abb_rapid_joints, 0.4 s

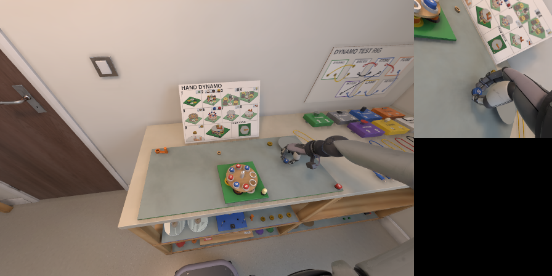R joints 167 62 -18 93 -26 -30 -53, 465 -422 40, 0 0 -100, 93 36 0, 14, tips 12 26 104, 20 52 106, 6 53 105, -8 34 51. Torso joints 667. Base. Camera 132 -14 545, 72 -9 -69, -13 -99 0
MoveAbsJ [166.9,61.8,-18.4,92.9,-25.9,-30.0,-53.1], vmax, fine, tool0;
g_MoveTo 14.4;
Set_thumb [12.3,25.8,104.5];
Set_index [20.4,52.2,105.5];
Set_middle [5.6,53.5,104.9];
Set_ring [-8.0,33.9,51.4];
Set_torso [667.3];
Set_base [0.0,0.0,0.0];

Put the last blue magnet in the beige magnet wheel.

MoveAbsJ [169.9,38.4,-28.7,111.6,16.1,-22.2,-80.2], vmax, fine, tool0;
g_MoveTo 0.4;
Set_thumb [13.3,33.8,102.6];
Set_index [19.4,48.1,104.5];
Set_middle [4.6,50.4,103.9];
Set_ring [-8.0,34.9,49.4];
Set_base [-0.1,0.1,0.0];
